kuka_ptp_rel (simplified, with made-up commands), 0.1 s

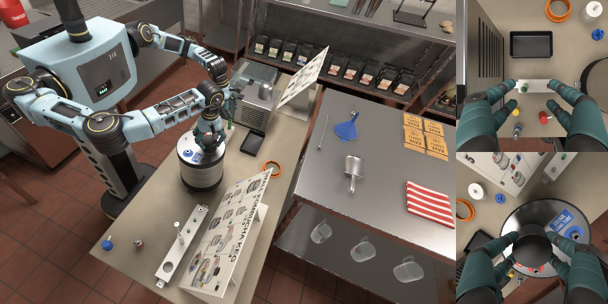R joints 89 6 -85 68 87 -94 -159, 514 22 1028, 0 0 -100, -75 -66 0, 39, tips 19 -27 130, 19 28 130, -19 29 131, -19 -28 130. L joints 21 59 -24 119 -128 87 -54, 476 301 953, 34 0 -94, -1 -100 0, 50, tips 19 33 131, 19 -32 131, -19 -32 131, -19 32 131. Torso joints 745. Base. Camera 780 -489 1682, -22 59 -78, 90 42 7

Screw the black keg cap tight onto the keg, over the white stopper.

R: PTP_REL {A1 -0.13, A2 0.01, A3 -0.05, A4 -0.16, A5 -0.09, A6 0.10, A7 -0.17}
R: GRIP(24.5)
L: PTP_REL {A1 0.06, A2 -0.06, A3 -0.05, A4 -0.10, A5 -0.02, A6 0.01, A7 -0.05}
